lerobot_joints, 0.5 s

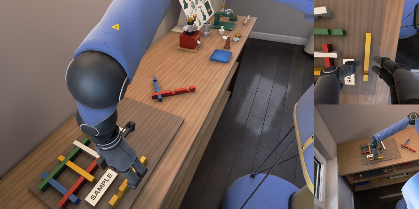R joints 112 -7 -107 92 -69 21 21, 650 280 74, 1 0 -100, -98 21 -1, 31, tips 0 -28 176, 15 26 178, -15 26 178. Torso joints 591. Camera 438 447 590, 31 -63 -71, -93 -35 -9
{"j1.pos": 112.3, "j2.pos": -6.8, "j3.pos": -107.2, "j4.pos": 92.2, "j5.pos": -69.4, "j6.pos": 20.7, "j7.pos": 21.4, "grip.pos": 20, "thumb_x.pos": 0.0, "thumb_y.pos": -27.5, "thumb_z.pos": 176.1, "index_x.pos": 15.2, "index_y.pos": 26.1, "index_z.pos": 178.3, "middle_x.pos": -15.2, "middle_y.pos": 25.7, "middle_z.pos": 178.0, "t1.pos": 591.1}

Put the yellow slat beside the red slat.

{"j1.pos": 111.1, "j2.pos": -7.0, "j3.pos": -107.8, "j4.pos": 92.3, "j5.pos": -68.9, "j6.pos": 19.4, "j7.pos": 21.5, "grip.pos": 20, "thumb_x.pos": 0.0, "thumb_y.pos": -28.5, "thumb_z.pos": 176.1, "index_x.pos": 15.2, "index_y.pos": 26.1, "index_z.pos": 178.3, "middle_x.pos": -15.2, "middle_y.pos": 25.8, "middle_z.pos": 178.0, "t1.pos": 591.1}
